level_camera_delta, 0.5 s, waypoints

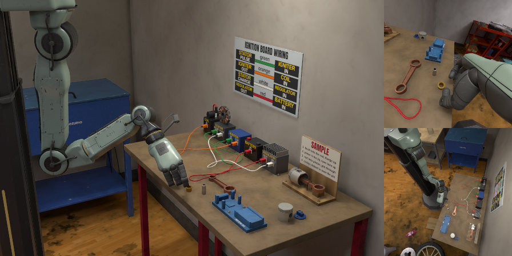R -30 701 1371, 35 93 11, 29 0 -96, 20, tips 22 29 129, 22 84 131, 8 52 89, -13 48 80. Base. Camera 734, 0 35 94, 100 0 0

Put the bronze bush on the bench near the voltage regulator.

R518532503497500499497t500502500i500498499m500500500r500500500 B500500500
